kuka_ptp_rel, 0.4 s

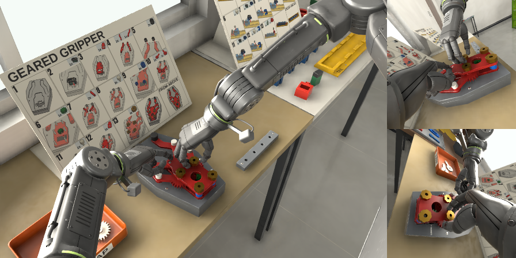R joints 116 40 -131 116 76 -29 35, 486 -94 77, -2 -3 -100, 67 74 -3, 26, tips 12 20 104, 20 59 106, 5 59 106, -8 33 55, -18 33 50. L joints 81 26 -95 74 132 -48 -48, 539 -17 58, -21 -26 -94, -21 95 -21, 0, tips 28 -65 79, 24 -92 102, 5 -34 54, -8 -31 49, -19 -31 46. Torso joints 606. Base. Camera 199 316 701, 40 -56 -72, -80 -59 1

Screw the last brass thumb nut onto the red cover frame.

R: PTP_REL {A1 -19.77, A2 1.32, A3 24.69, A4 -16.61, A5 31.59, A6 -26.89, A7 -67.54}
R: GRIP(25.6)
L: PTP_REL {A1 -0.07, A2 0.06, A3 0.03, A4 0.00, A5 0.02, A6 0.00, A7 -0.09}
